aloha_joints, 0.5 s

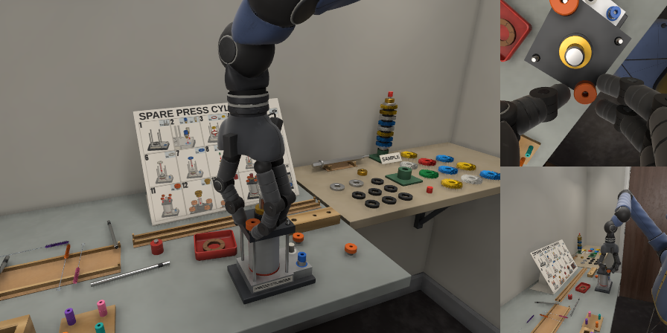R joints 141 11 -102 119 -61 43 -3, 489 129 959, 0 0 -100, -89 -46 1, 27, tips 0 -26 177, 15 23 178, -15 25 178. Torso joints 386. Base. Camera 56 308 1234, 86 -36 -36, -39 -92 -2
[2.458, 0.186, -1.773, 2.075, -1.072, 0.742, -0.059, 0.18, 0.000, -0.026, 0.177, 0.015, 0.023, 0.178, -0.015, 0.025, 0.178, 0.386, 0.000, 0.000, 0.000]

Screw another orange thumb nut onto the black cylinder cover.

[2.481, 0.182, -1.799, 2.079, -1.036, 0.749, -0.304, 0.12, 0.000, -0.021, 0.175, 0.015, 0.021, 0.177, -0.015, 0.022, 0.178, 0.385, 0.000, 0.000, 0.000]
